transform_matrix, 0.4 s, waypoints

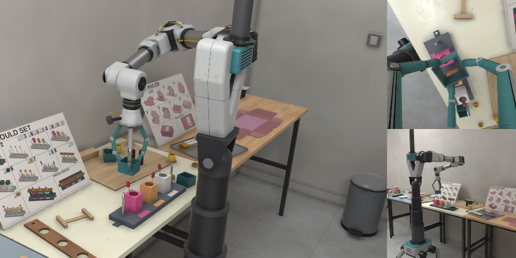R 332 -67 996, 1 0 -100, 51 -86 1, 53, tips 0 -33 198, 26 16 198, -30 18 199. Base. Camera -387 1265 1705, 32 -88 -35, -92 -38 9
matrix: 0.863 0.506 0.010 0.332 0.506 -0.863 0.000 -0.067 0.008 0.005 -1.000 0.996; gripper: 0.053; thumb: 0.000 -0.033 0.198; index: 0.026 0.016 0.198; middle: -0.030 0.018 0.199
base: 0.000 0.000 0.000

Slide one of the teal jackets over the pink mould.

matrix: 0.926 0.378 0.008 0.317 0.378 -0.926 -0.001 -0.059 0.007 0.004 -1.000 0.959; gripper: 0.039; thumb: 0.000 -0.002 0.189; index: -0.009 -0.004 0.185; middle: 0.009 -0.011 0.182
